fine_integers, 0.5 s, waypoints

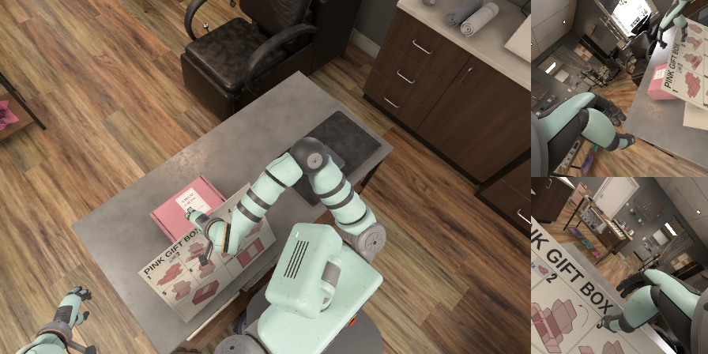R 427 87 265, 21 1 -98, 98 1 21, 46, tips 13 13 104, 18 74 105, 4 70 105. L 420 426 341, 14 -10 -99, -81 57 -17, 24, tips 12 -21 105, 18 -58 105, 4 -58 105. Base. Camera 65 209 1252, 31 -35 -89, -69 -73 4
42701,8726,26488,20991,21282,2246,4644,1253,1307,10426,1795,7438,10525,361,6985,10482,42025,42645,34134,-14092,27109,-2323,2435,1207,-2066,10495,1766,-5762,10538,383,-5761,10535,0,0,0

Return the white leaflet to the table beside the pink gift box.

43266,8743,31488,20983,21289,2253,5352,1274,689,10416,1800,7350,10522,361,7185,10482,42009,42582,34157,-14099,27157,-2279,2441,1223,-2075,10497,1764,-5768,10536,385,-5768,10532,8,45,2
